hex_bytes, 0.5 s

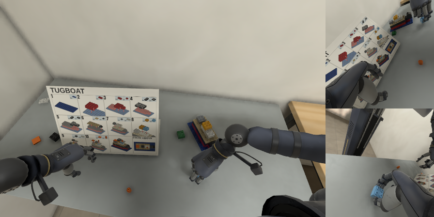R 149 625 153, -3 100 -2, -84 -3 -54, 26, tips 15 26 124, 23 67 125, 7 67 125, -10 41 59, -21 40 54. L -277 554 169, 0 100 0, -54 0 -84, 42, tips 15 -18 124, 24 -75 125, 6 -75 125, -10 -40 66, -21 -39 60. Base. Camera 666, 0 79 61, 100 0 0

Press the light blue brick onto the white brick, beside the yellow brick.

5784DD4E57F780096DE2380080080080080080080080080080180A7ED7FC80C7EC8008008008008008008F4800800800800800800800800800800800800800800800800800800
